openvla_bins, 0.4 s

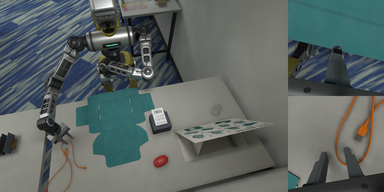R -476 276 963, 22 63 74, -56 71 -44, 32. L -244 -67 1150, 5 67 74, -97 22 -14, 0. Base. Camera 979, 0 -53 -84

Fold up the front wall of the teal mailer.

161 90 117 131 141 152 121 128 128 128 128 128 128 0 128 128 128
